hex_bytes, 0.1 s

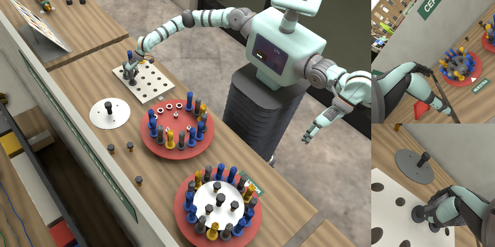R -242 1217 1215, 0 100 0, -87 0 -49, 18, tips 13 25 103, 20 56 105, 6 56 104. L 472 831 592, 0 100 0, 78 0 63, 81, tips 13 10 103, 18 -89 104, 3 -90 105. Base. Camera 1291, 4 80 59, 100 -4 0

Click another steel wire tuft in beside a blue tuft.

800800762800800800F858008008008007F27FC8007E67F9800800800800800800000800800800800800800800800800800800800
